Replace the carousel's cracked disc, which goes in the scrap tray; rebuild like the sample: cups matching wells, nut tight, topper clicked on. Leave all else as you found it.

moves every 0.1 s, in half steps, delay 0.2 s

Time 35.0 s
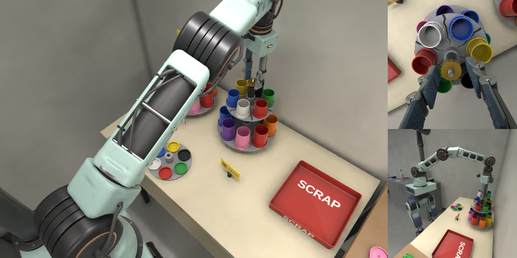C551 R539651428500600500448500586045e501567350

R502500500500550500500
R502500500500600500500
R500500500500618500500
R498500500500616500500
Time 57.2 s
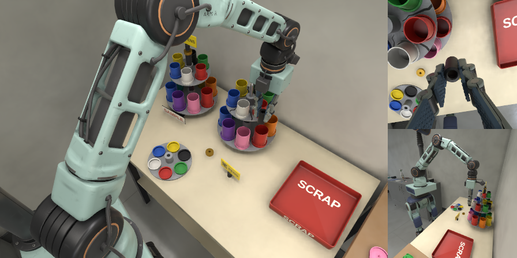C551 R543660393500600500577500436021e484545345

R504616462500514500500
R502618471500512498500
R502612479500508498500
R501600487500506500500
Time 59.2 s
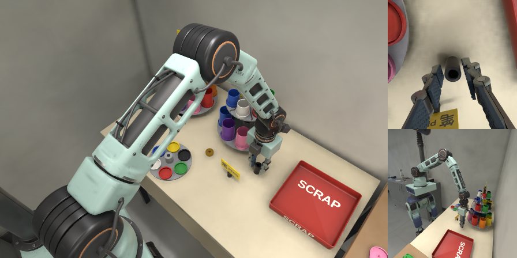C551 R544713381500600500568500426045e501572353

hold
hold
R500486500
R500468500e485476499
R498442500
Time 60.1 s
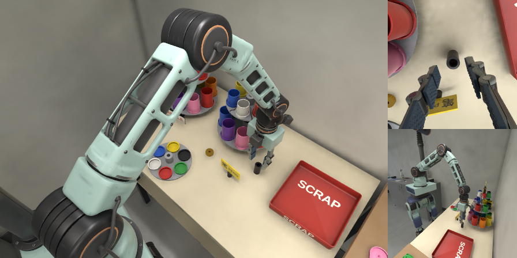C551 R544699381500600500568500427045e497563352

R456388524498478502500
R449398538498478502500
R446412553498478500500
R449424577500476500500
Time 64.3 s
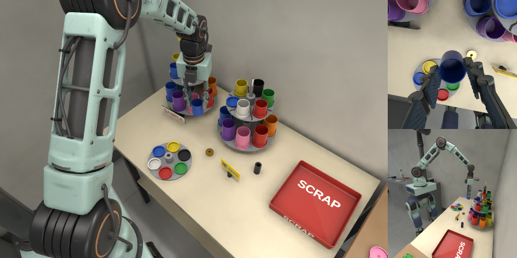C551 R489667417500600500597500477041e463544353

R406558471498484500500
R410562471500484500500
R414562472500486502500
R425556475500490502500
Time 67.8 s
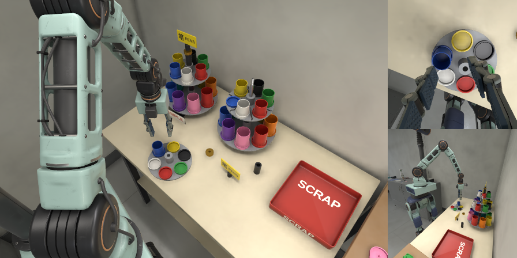C551 R459686406500600500600500496053e451545356

R599434511500542500500e522488481
R601442515500544500500e523496491
R605446514500544500500e528502498
R607452513500544500500
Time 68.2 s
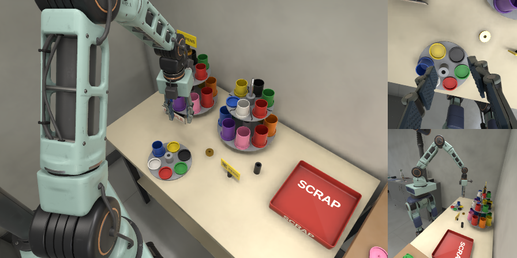C551 R479670408500600500596500472053e457539349

R609458513500544498500
R614466514500544498500
R614474514500542500500
R605486514500536500500
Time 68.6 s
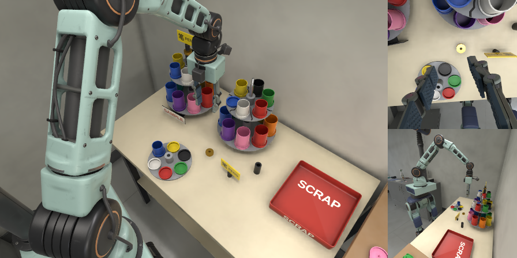C551 R506658412500600500579500438053e467542350

R593496513500526498500
R563504509502514498500
R540506504
R516504501
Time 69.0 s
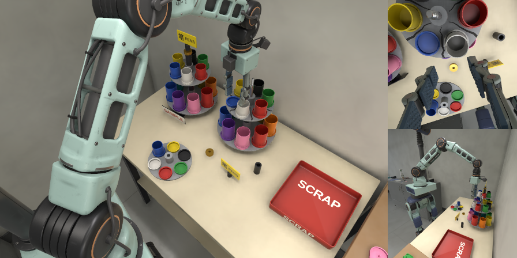C551 R526655414499600499563500422053e475549354

R504500501500500500500
hold
hold
R500510500
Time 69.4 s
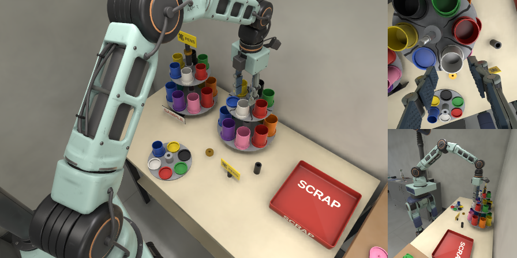C551 R531656415499600500561500421053e478552355

R500520500
R498534500
R498540500
R498534500
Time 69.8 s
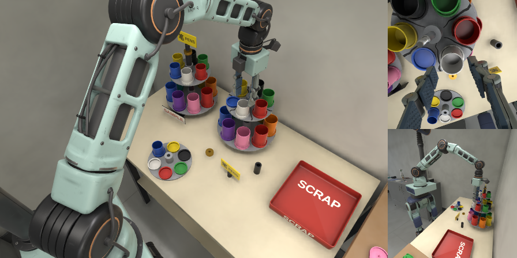C551 R531658415500600500561500421053e478553355

R500522500500500500486
R500512500
R500506500
hold
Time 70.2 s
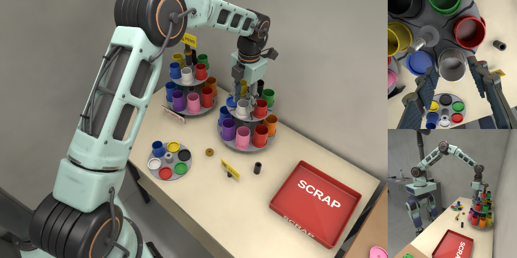C551 R531666415500600500561500421045e479556357

hold
R500486502
R496472501
R481460496
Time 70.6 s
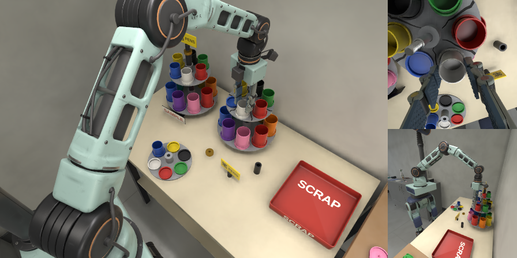C551 R531666415499600500561500421041e479555357

R459460489
R428470479
R401488468
R388506467500494500500e435452473
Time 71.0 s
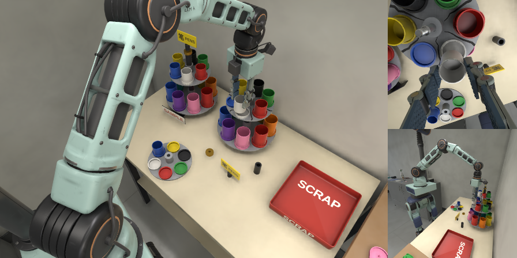C551 R527659414500600500561500421041e476550354

R386518465500486500500
R386528465498472500500
R391532469498462500500
R393540468498456500500
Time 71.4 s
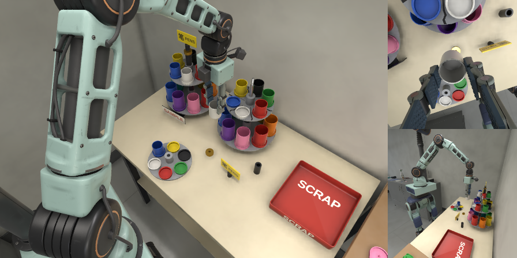C551 R503659407500600501565500424041e462539348

R393546470498456502500
R395552470498458502500
R401558470500464500500
R404566472500478500500
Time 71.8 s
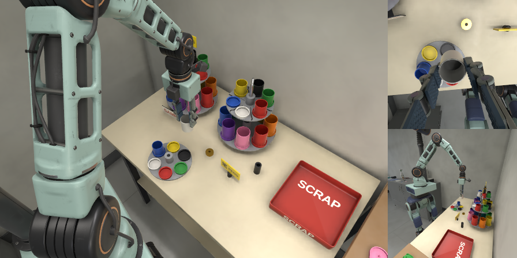C551 R479668400500600500585500448041e455535344

R408572473
R419574477500498502500
R437568481
R456552485
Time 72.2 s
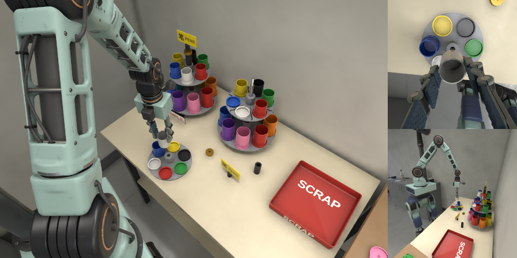C551 R458682393501600500593499463041e447538349

R474532491
R489514496
hold
hold
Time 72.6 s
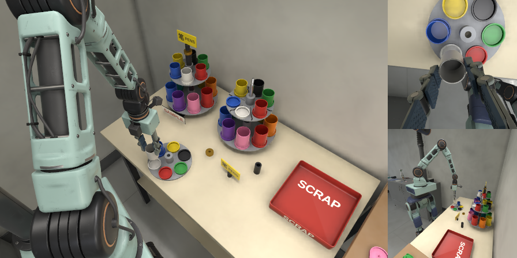C551 R448694390500600500593500464041e443544355

hold
hold
R500508500
R500520500
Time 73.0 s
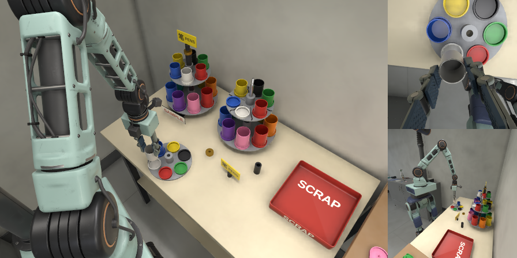C551 R448694390500600500593500464041e443544355

R498538500
R498550500
R498546498
R500536498
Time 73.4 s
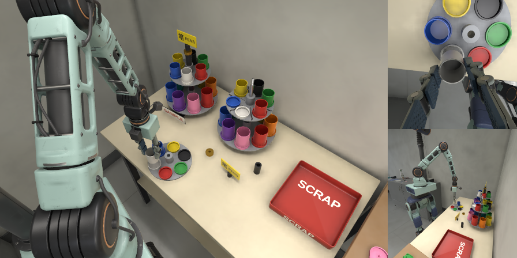C551 R448702390500600500593500464041e444550360

R500526500
R500518500500500500512
R500510502
R500506500
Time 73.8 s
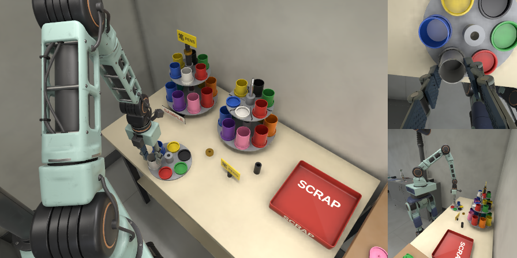C551 R447708390500600500593500464041e444554364

hold
hold
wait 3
R500488500
R502472500
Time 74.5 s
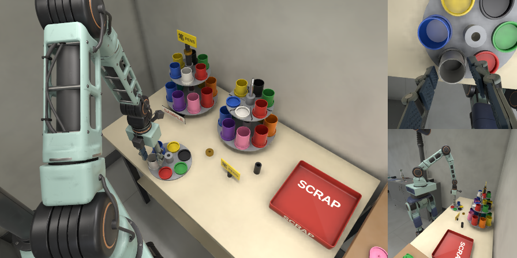C551 R447709390500600500593500464053e445555364

R506448501
R515428505
R539418510
R561416515
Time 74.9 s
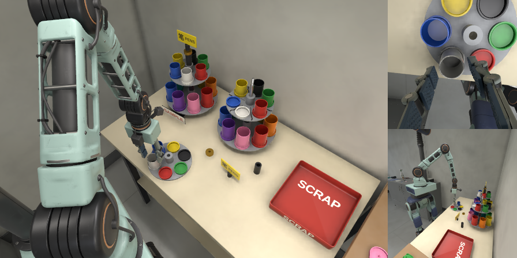C551 R448701390500600500593500464053e445547358

R578424520e528462459
R585432522e530472467
R589438522498502500500
R595442522
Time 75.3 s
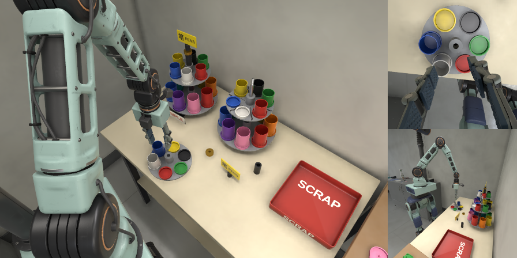C551 R462683394500600500593500464053e451538348

R595448524
R600450525
R602454525
R600460525
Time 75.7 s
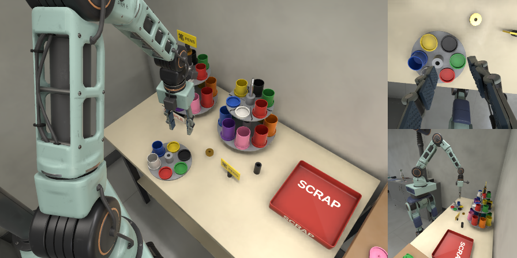C551 R483670399499600500593500463053e460536345

R602462527
R604466526502502498500
R606470526
R606474526
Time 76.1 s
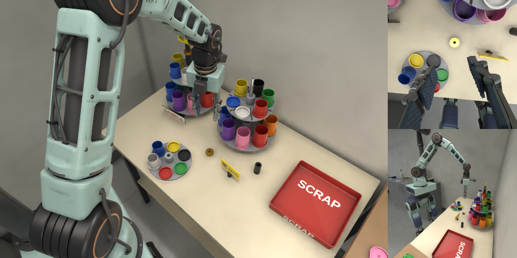C551 R502662404499600499593500463053e467538345

R610480525500500500500
R608486526
R597496524
R587502522
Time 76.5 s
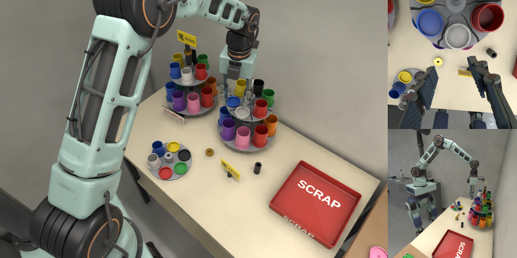C551 R529656410499600499593500462053e482548350

R561506517
R535504511
R513502505
R504500501
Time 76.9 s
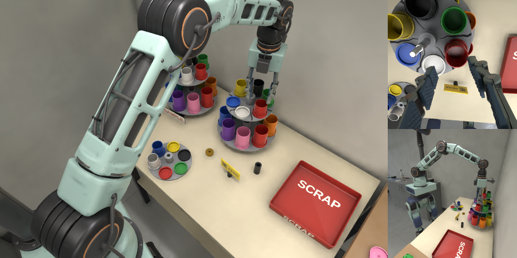C551 R544656414499600499593501462053e490557352

hold
hold
R500508500
R502518500
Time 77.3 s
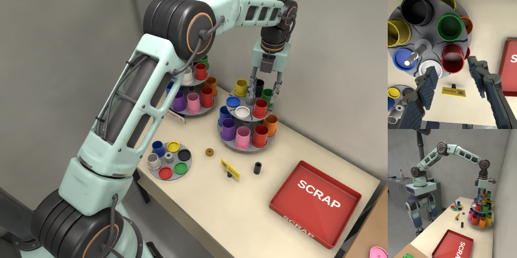C551 R546656414500600500593500462053e491558353

R502532498
R500540498500502500500
R500534500
R500522500500500500486e498510509
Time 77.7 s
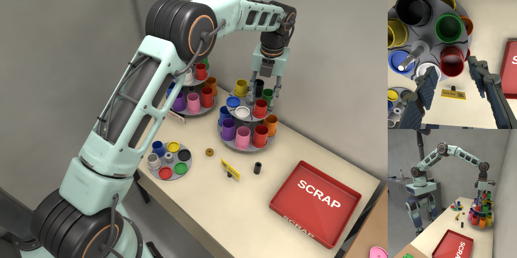C551 R546661414500600500593500462053e491560353

R500512500
R500506500
hold
R500500500
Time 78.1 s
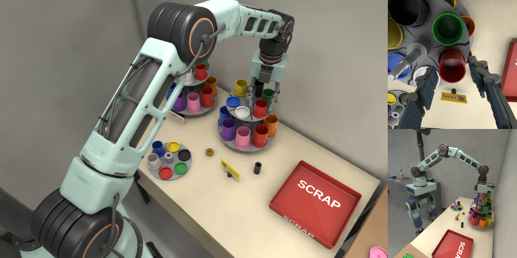C551 R546666414500600500592500462053e491562355

hold
hold
hold
hold
